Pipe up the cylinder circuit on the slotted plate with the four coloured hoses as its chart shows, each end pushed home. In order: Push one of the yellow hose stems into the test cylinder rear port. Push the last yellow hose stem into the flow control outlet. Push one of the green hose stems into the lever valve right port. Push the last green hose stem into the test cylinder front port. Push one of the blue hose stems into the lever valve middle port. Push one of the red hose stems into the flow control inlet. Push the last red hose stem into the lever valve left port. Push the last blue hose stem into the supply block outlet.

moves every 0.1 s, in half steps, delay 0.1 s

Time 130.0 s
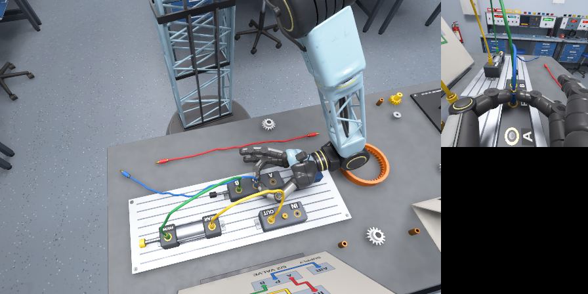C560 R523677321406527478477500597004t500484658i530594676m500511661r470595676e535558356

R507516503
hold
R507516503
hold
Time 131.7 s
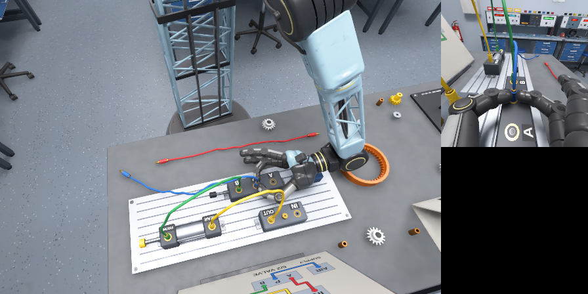C560 R523679321406527478477500597004t500484658i530594676m500512661r470595676e536559356

R500498500
R500496500
hold
hold
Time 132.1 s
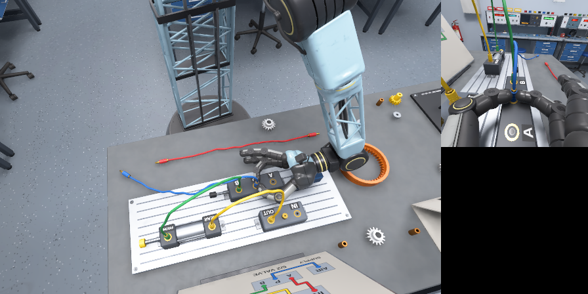C560 R523679321406527478477500597004t500484659i530594676m500511661r470595676e535559356

hold
hold
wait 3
R498502500
R498506500
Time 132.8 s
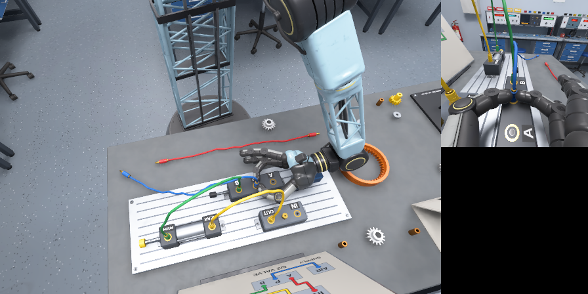C560 R523679321406527478477500597004t500484658i530594676m500511661r470595676e535559356

R500508500
Rt500515490m500476483
R500504500t500505497m500491495
R500502500t500499500m500499500
Rm500501500
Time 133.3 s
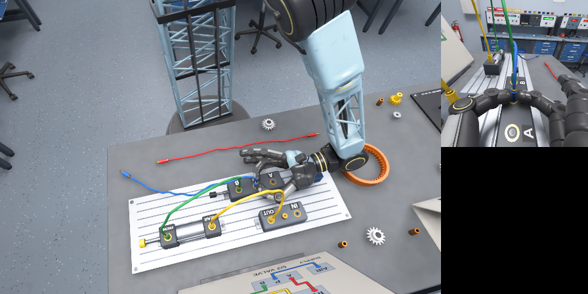C560 R523679321406527478477500597005t500484658i530594676m500512661r470595676e535559356

R498502500t500499500
Rt500499500m500501500
R500500502t500496500m500503500
R509498504t500493499i500510495m500508499r500510495
R520492506t500489501i500517491m500511499r500519489
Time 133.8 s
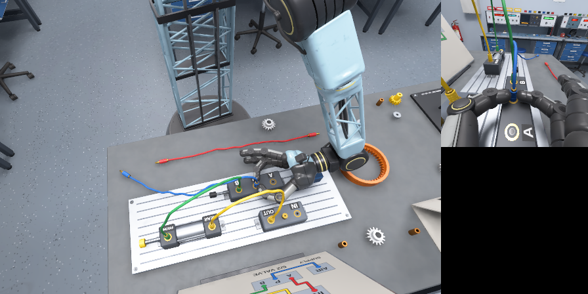C560 R523679321406527478477500597011t500481658i530594676m500515661r470595676e535559356

R528486507t500494500i500517491m500507499r500520488
R530480506t500498500i500516490r500518488
R524472506i500514490r500512491
R515468503i500511491r500508494
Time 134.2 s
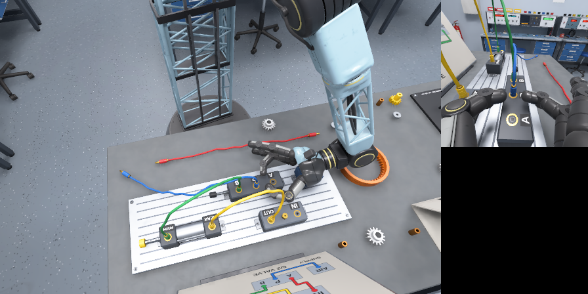C560 R530675323407527478477500597025t500474658i530617663m500523660r470620661e539556357

R506478501t500501500i500507494r500504496
Rr500502498
hold
R500500500i500501499r500503497
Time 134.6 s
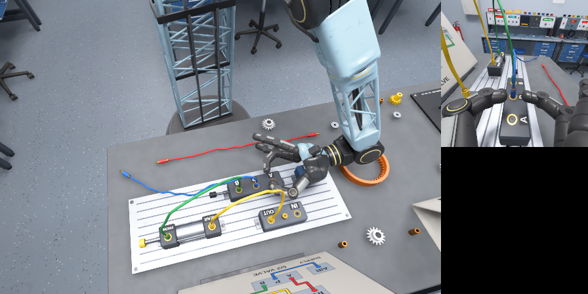C560 R531672323407527478477500597024t500475658i530624658m500523660r470620661e539554357

R503500504r500503497
R518500519502502491500r500503497
R534500538505502483500
R542500549509502474500r500503497
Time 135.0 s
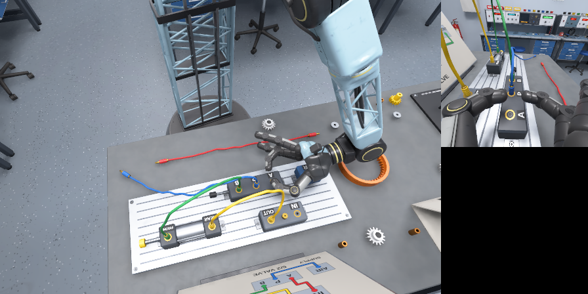C560 R534672327408533479477500597024t500475658i530624657m500523660r470619662e539551357

R542500551512502467500r500503497
R542500549511502463500r500506494
R540500549511504463500
R540502549513504463500e448458484
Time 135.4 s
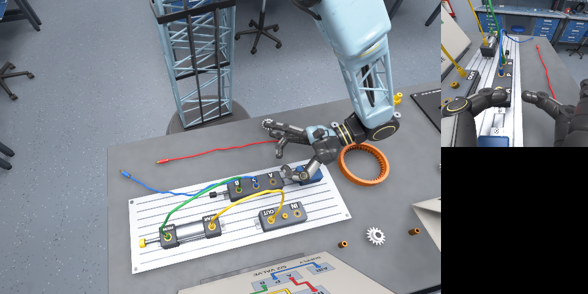C560 R544673338419556483478498598024t500475658i530624657m500523660r470618663e532541355

R540504549513504461500e439464481
R540504549513504461500
R541506551513504461500
R540510549513504463500
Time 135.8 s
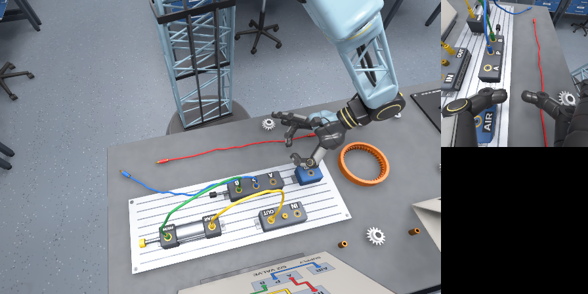C560 R553675349437577490479496598024t500475658i530624657m500523660r470619662e521534352

R538512550513504463500
R538514548513506461500
R540516547513506461500
R539520545513504461500
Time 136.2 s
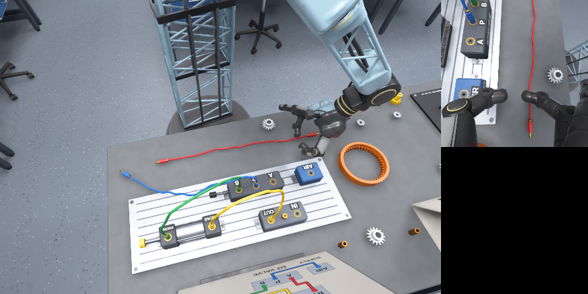C560 R562678359460592498481493598024t500475658i530624657m500523660r470619662e510532350

R539522545513504461500
R539522545513506461500e434528484
R539524543511506461500e432534485
R539524541508504468500
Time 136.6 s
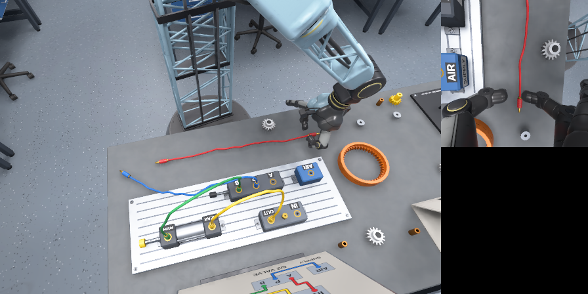C560 R571682368483598506482491598024t500475658i530624657m500523660r470619662e502535347

R536522540507504474500
R525512526505502485500
hold
hold
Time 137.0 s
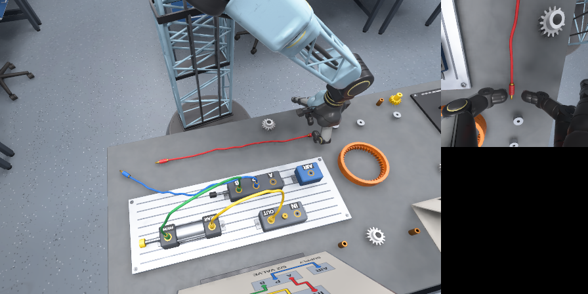C560 R577685375497599510482490598024t500475658i530624657m500523660r470619662e496540346

R500502500
hold
hold
hold
R498504500
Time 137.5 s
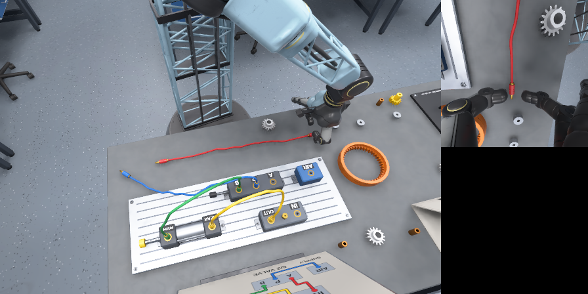C560 R577686375498599510482489598024t500475658i530624657m500523660r470619662e495540346

R498510498
R498512498500498498500
R498510498
R496510501500498500500
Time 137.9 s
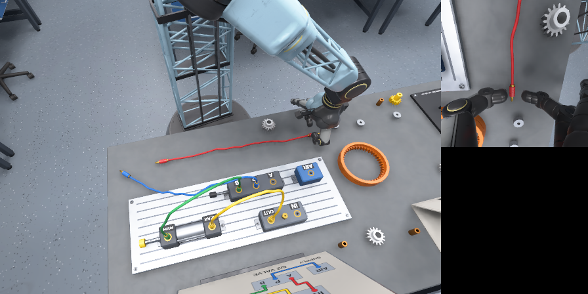C560 R577688375498599510481490598024t500475658i530624657m500523660r470619662e495542346

R498510500
R498510498500498500500
R498510498
R498512498
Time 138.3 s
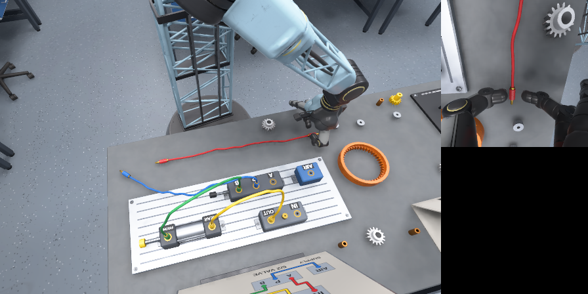C560 R576690374498599510480489597024t500475658i530624657m500523660r470619662e495543346

R500512500
R500510502
R500510502
R502510502
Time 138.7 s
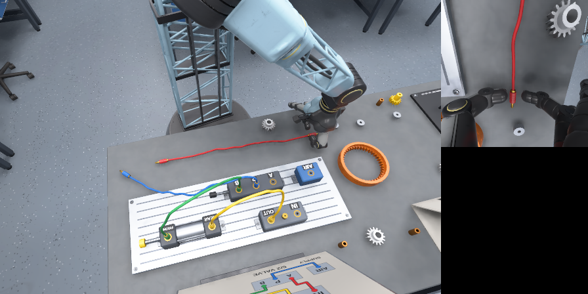C560 R576693374498599510480490597024t500475658i530624657m500523660r470619662e496545345

R506510501
R506510501
R506510501
R506508501
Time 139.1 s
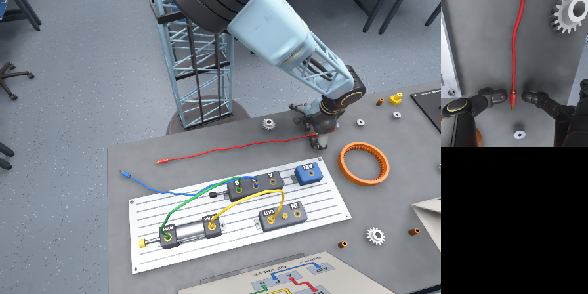C560 R577695375498599510480489597024t500475658i530624657m500523660r470619662e498547346

R500500500
hold
hold
hold
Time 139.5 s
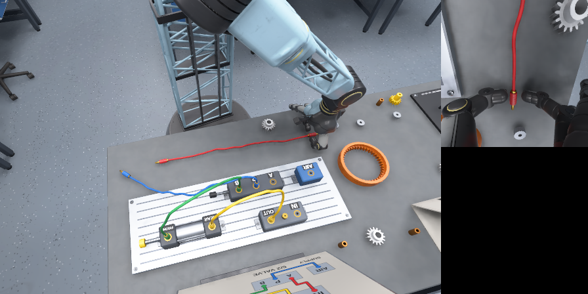C560 R577695375498599510480490597024t500476658i530624657m500523660r470619662e498547346

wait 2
Rm500499500
Rt500503501m500496500
Rt500504500m500495500
Rt500504500m500495500
Rt500504500m500495500
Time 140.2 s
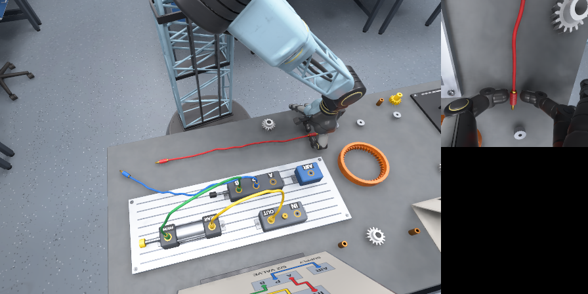C560 R577695375498599510480490597016t500479658i530624657m500518660r470619662e498547346

Rt500503500m500495500
Rt500503500m500495500
Rt500504500m500495500
Rt500504500m500499500
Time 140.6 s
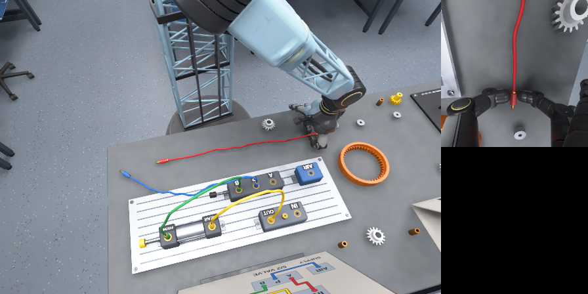C560 R577695375498599510480490597009t500481658i530624657m500514660r470619662e498547346

Rt500502498i500499501m500495497r500505496
R500500500i500496503r500504497
Rt500502498i500495504m500493496r500502498
Ri500495504m500494498
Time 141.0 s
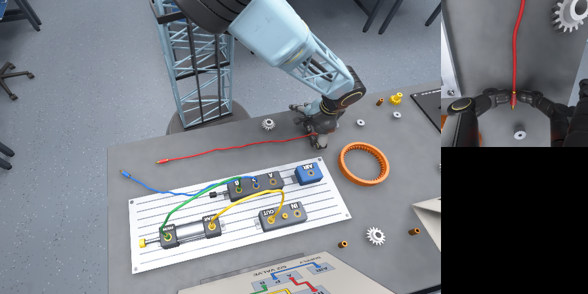C560 R577695375498599510480490597006t500482657i530621660m500512659r470622660e498547346

Ri500497503r500499501
Rt500503499r500497503
hold
R500500500i500498501r500499500
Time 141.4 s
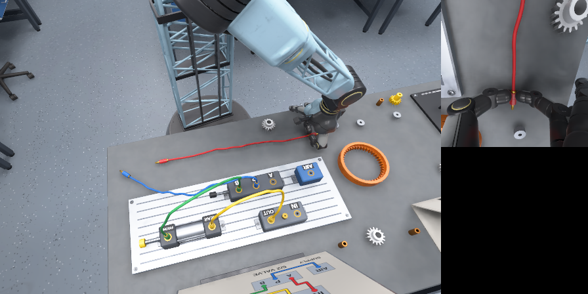C560 R577695375498599510480490597006t500482657i530619662m500511659r470620661e498547346

hold
R502498500r500501499
R502496498r500498501
R502494498
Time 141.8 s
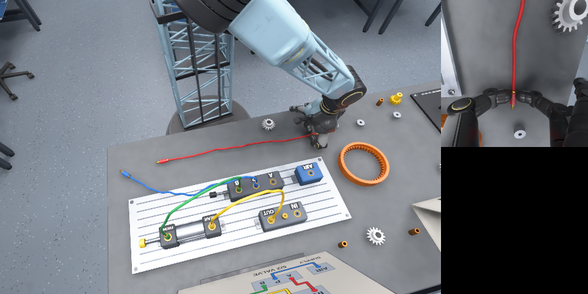C560 R578694375498599510480490597005t500483658i530617663m500511660r470619661e498547346

R502492498
R502490500
R502490498
R504490497500498500500
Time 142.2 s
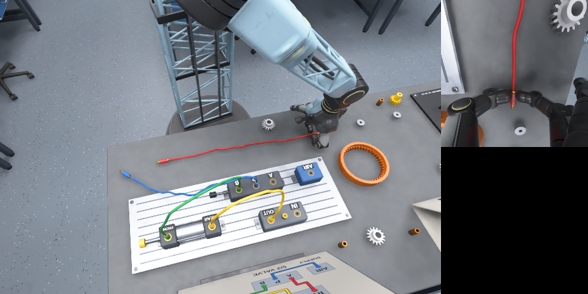C560 R578692374498599510480490597005t500483658i530617663m500511660r470616663e497545346

R504490497
R504490497
R504490497500500502500
R504488497
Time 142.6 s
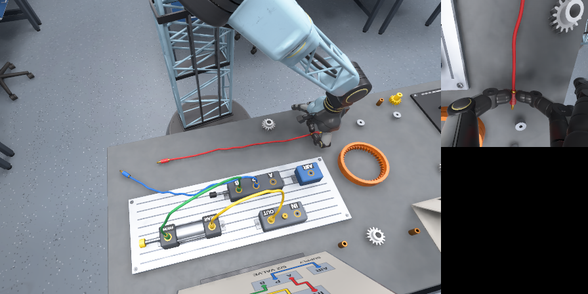C560 R579690373498599510479489597005t500483658i530617663m500511660r470616663e498544346

R504486497
R513462491497492507500
R523430481495484515500
R530412476492478522500t500504498i500500501m500494497
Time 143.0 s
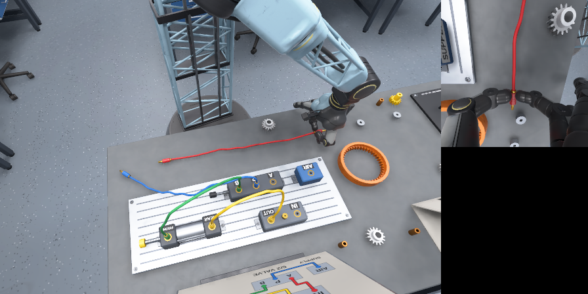C560 R581684372494599509476490597005t500483658i530617663m500511660r470616663e499541346

R528412476490476524500e565446522
R525414473490474524500t500505498i500498502m500493497r500499501
R523416471489474527500i500499500m500492496r500498502
R520418468487474525500t500506497i500501499m500491495
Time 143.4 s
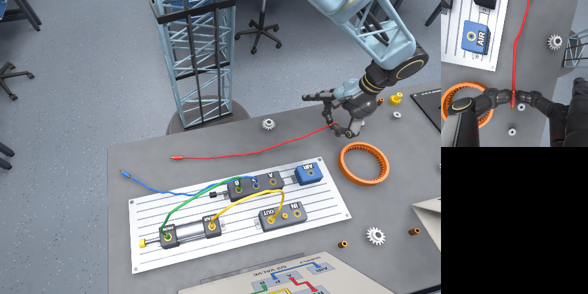C560 R586663365474597498459491591005t500483658i530616665m500511660r470616664e514525352

R515420464485474525500i500499500m500490495r500498502
R507424454485474525500t500507496i500497502m500489494r500498502
R500428449484474523500
R488442439482474522500t500508496i500497502m500488493r500497502
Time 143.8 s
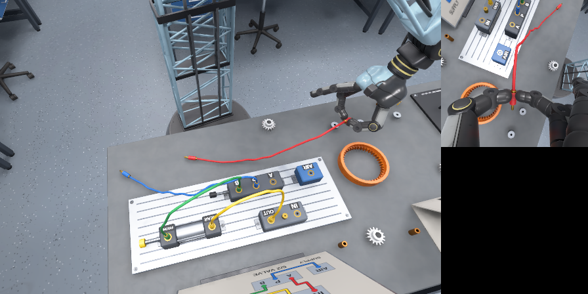C560 R588649357462591484445492583005t500483658i530614665m500511660r470614666e522517357

R474456432480474522500e518472517
R464472428480476522500t500509495i500497502m500486492
R457482425479476520500r500498501
R453494426479474518500i500497502m500485491
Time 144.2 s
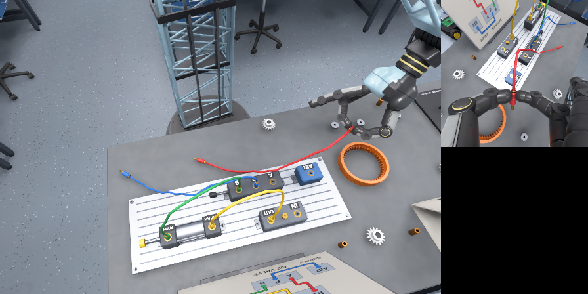C560 R581640339453580462430493571005t500483658i530611667m500511660r470611668e526509361

R451506426477474519500
R451518426477474517500t500510494i500498502m500483490r500498501
R454530430476474515500
R452540434474474515500t500511494i500497502m500482489r500498501
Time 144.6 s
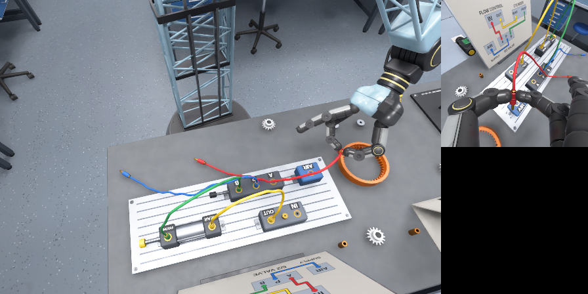C560 R572642325453568445420493560005t500483658i530610668m500511660r470609669e527509362

R451546438474474513500t500512493i500498501m500481488r500498501e512540489
R454552440474474511500
R452556440474474511500t500513493i500498501m500480487r500498501
R452560442474474511500
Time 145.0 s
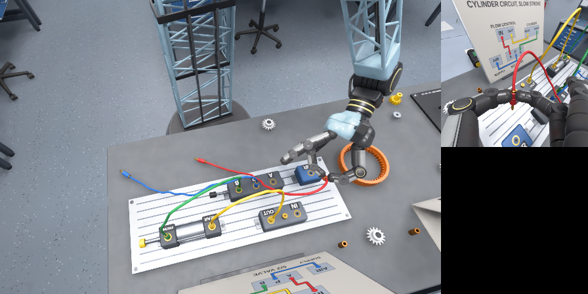C560 R562652311459552425411495545004t500483658i530607670m500511660r470607670e529516360

R454562442473474509500t500514492i500497501m500479486r500498502
R457558447479478506500i500498501m500478485r500498502
R463552456484484503500
R475534474t500515491i500498501m500476484r500497501
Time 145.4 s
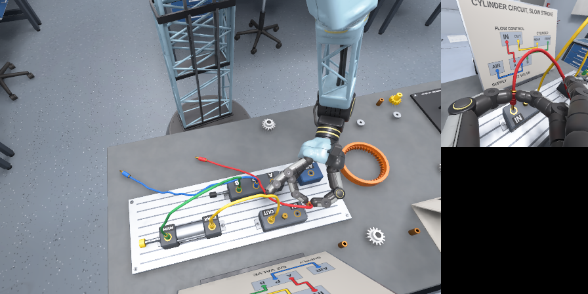C560 R552665298470536411405495530004t500484658i530605671m500511660r470604672e531532356

R488514490496496501500
R498502498t500516490i500497502m500475483r500498501
Rt500517490i500497502m500474482r500498501
hold
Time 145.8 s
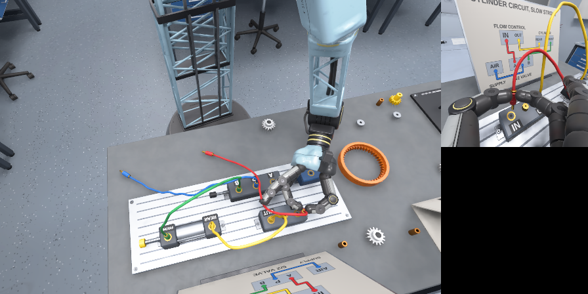C560 R551666297471534410404496529004t500484658i530603672m500511661r470602673e531534356

Rt500518489i500497501m500472481r500498501
Ri500497501m500471479r500498501
hold
Rt500519487i500498501m500470478r500498501
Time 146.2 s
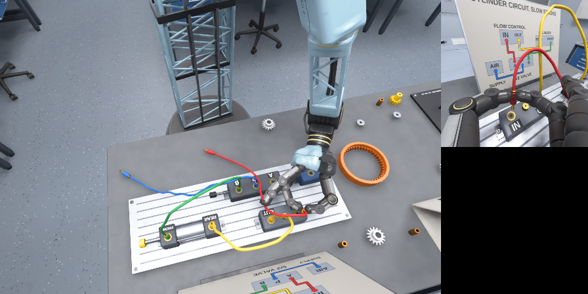C560 R551666296471534410404496529004t500484659i530599674m500511661r470599674e531534356

hold
Rt500520487i500497502m500469477r500497501
Rt500520486m500468476r500497501
hold
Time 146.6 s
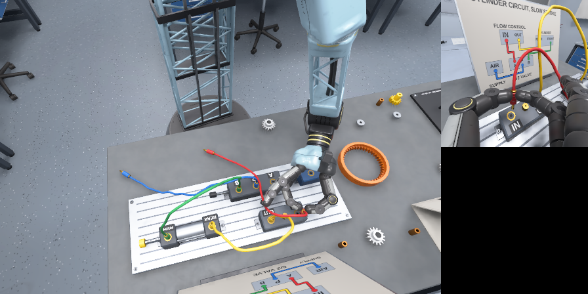C560 R551667296471534410404496529004t500484659i530598675m500511661r470597675e531534356

R500504500
R500510500t500521486i500498501r500499501
R500512502
R500512502
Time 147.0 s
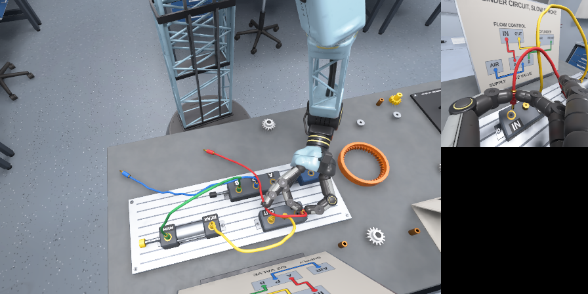C560 R551668296471534410404496529004t500484659i530596676m500511661r470596676e531535356

R500512502
R500512502
R502510502
R502510502
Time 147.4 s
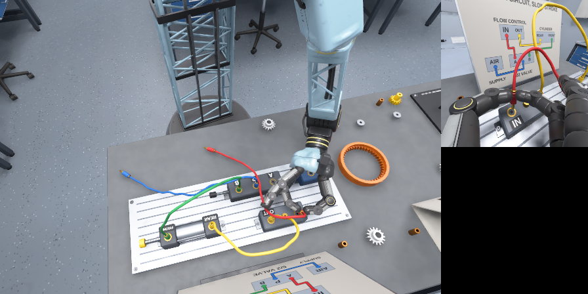C560 R551671297471534410404496529004t500484659i530596676m500511662r470595676e532538356

R500512502
R500512502
R500512500
R500510498
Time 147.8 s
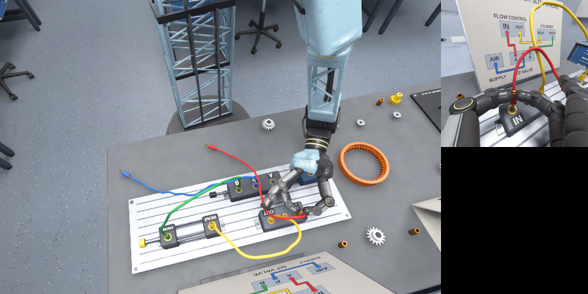C560 R551673297471534410404495529004t500484659i530596676m500511662r470595676e533540356

R499508496
R499508496
R499508496
R499508496
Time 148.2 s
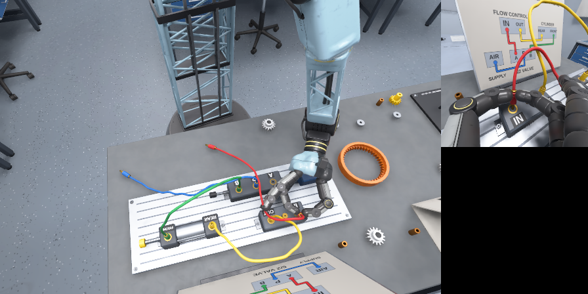C560 R551675296471534410404495529004t500485659i530596676m500511662r470595676e533542355

R497510496
R500498498
hold
hold
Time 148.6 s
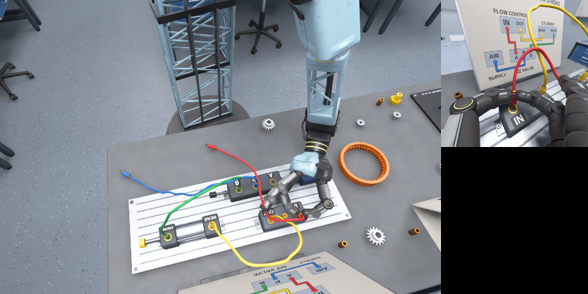C560 R551675296471534411404495529003t500485659i530596676m500511662r470596676e533542355

R498500500
hold
hold
hold
R500504498
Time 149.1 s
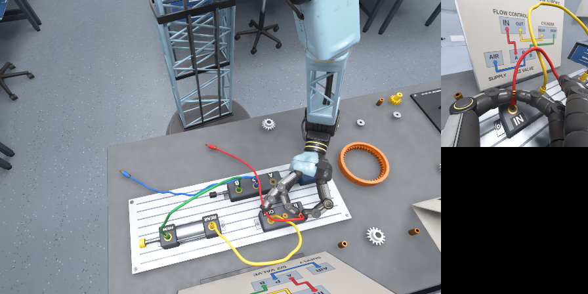C560 R551675296471534411404495529003t500485659i530596676m500511662r470596676e533542355

R500508498
R498512498
R498512502502498498500
R500510508504496497500
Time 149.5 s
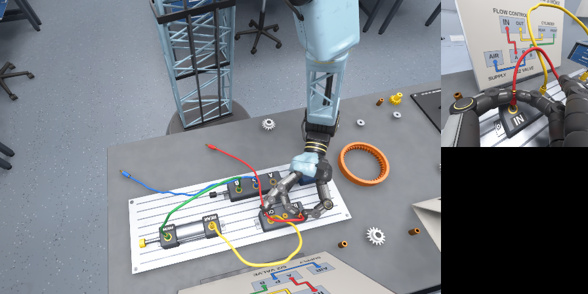C560 R551675296471534411405495529003t500485659i530596676m500511662r470597675e533543355

R502510510
R503510514502496498500
R503508516502496498500
R501508518504496497500
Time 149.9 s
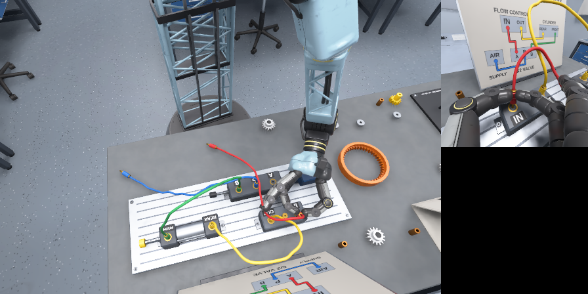C560 R551675297473535410404496527003t500484659i530596676m500511662r470597675e532542355

R501508518t500521485i500499500m500467474r500498501
R503508518504496499500
R503510514
hold
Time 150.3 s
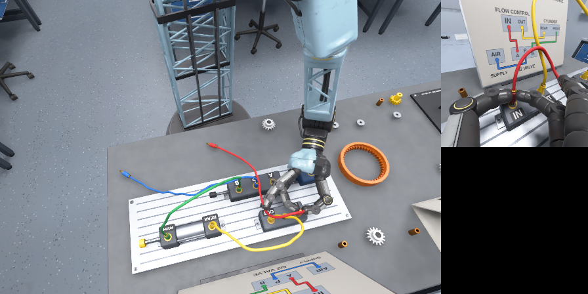C560 R551675299475536410403497525004t500484659i530595676m500511662r470595676e532541355

hold
hold
hold
R502510510
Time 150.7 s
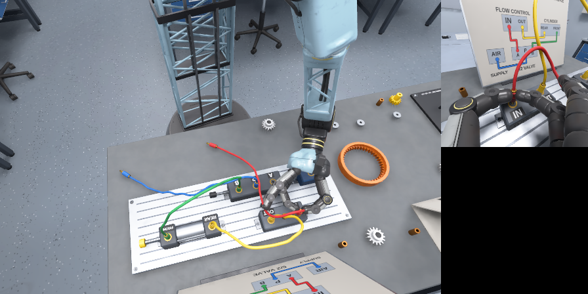C560 R551675299475536410403497525004t500484660i530595676m500511662r470595676e532541355

R502514510
R502518512504500499500
R502518512
R502514510
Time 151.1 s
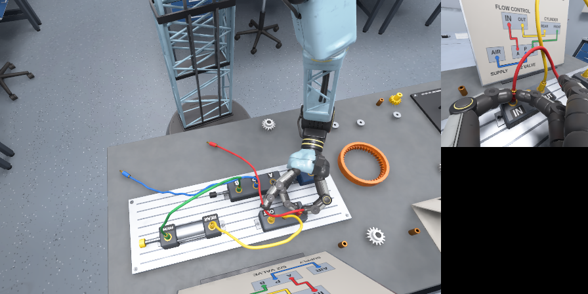C560 R551677299475536410403497525004t500484660i530595676m500511662r470595676e532542355

R502518512
R502520512
R502520512
R502518512
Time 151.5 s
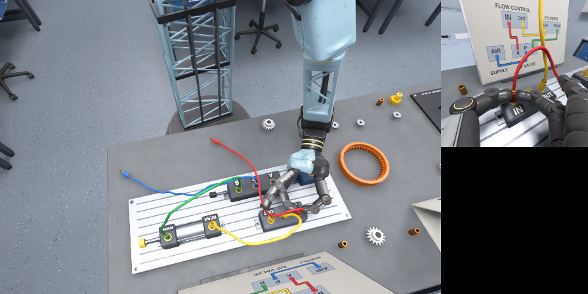C560 R551678299475536410403497525004t500484660i530595676m500511662r470595676e532543355

R502520512
R502520512
R502516512
R502520512
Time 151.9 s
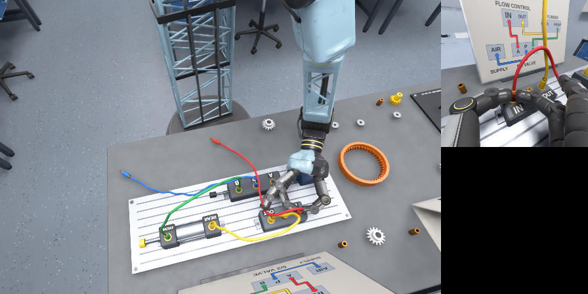C560 R551679300475536410403497525004t500484660i530595676m500511662r470595676e533544355

hold
R502522512
R502524512
hold
hold
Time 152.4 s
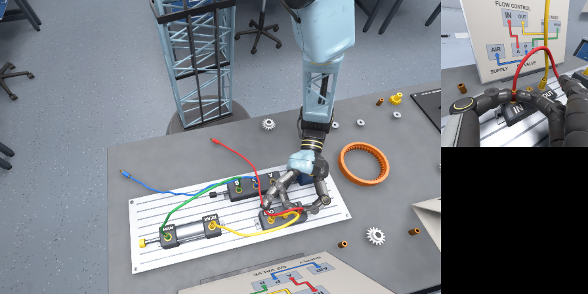C560 R551679300475536410403496525004t500484660i530595676m500511662r470595676e533544355

R500504502502500500500
R501506504
R501502504
R501498504
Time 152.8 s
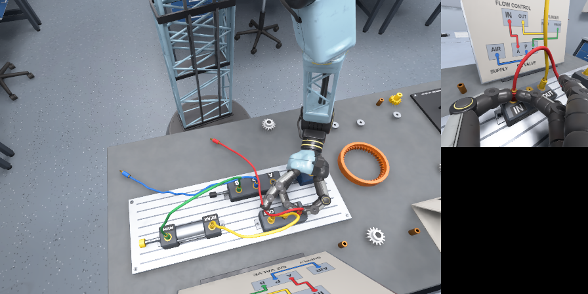C560 R551679300475537410403496525004t500484660i530595676m500511662r470595676e533544355

R503496504
hold
hold
R500496502
R500496500
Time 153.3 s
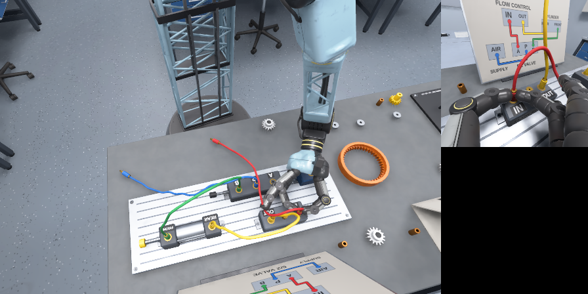C560 R551679300475537410403496525004t500484660i530595676m500511662r470595676e533543355

hold
hold
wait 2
R500498502t500520486i500502499m500470477r500503499
R500500502502500500500t500509492i500513493m500485488r500514492
